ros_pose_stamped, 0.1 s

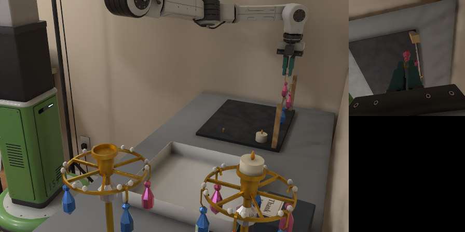R 828 412 989, 0 0 -100, 99 -16 0, 11. Base. Camera 758 -1019 1367, -24 89 -39, 96 27 1
pose: {position: {x: 0.8284, y: 0.4119, z: 0.9886}, orientation: {x: 0.761, y: 0.649, z: 0.003, w: 0.000}}
gripper: {position: 0.0112}
base: {forward: 0.0000, left: 0.0000, turn_left: 0.000}

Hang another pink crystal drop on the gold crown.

pose: {position: {x: 0.7956, y: 0.3734, z: 0.9987}, orientation: {x: 0.770, y: 0.639, z: 0.000, w: 0.000}}
gripper: {position: 0.0082}
